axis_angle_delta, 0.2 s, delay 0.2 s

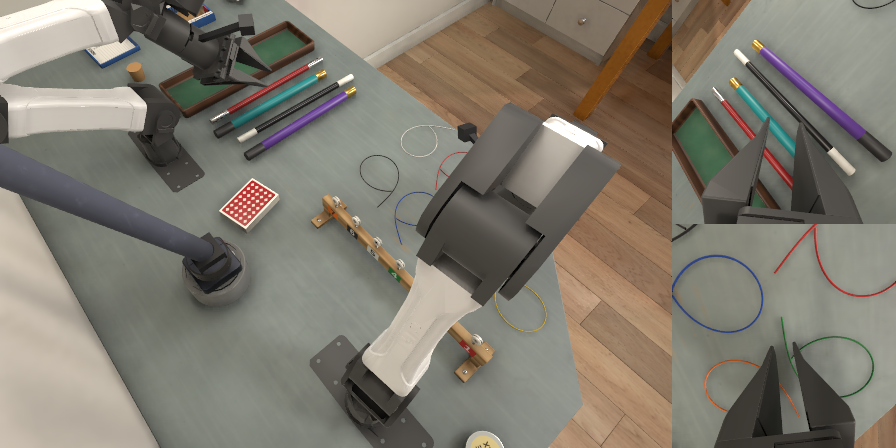R 401 -179 27, 1 21 -98, 100 -1 1, 18. L 272 232 118, 61 -22 -76, -73 -52 -44, 28. Camera -31 -334 647, 33 39 -86, 76 -65 0

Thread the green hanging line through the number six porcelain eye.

right position: 0.2 0.1 -1.2; rotation: 0.55 0.78 0.29 0.3
left position: -1.3 -3.7 0.5; rotation: 0.53 0.28 -0.80 17.0
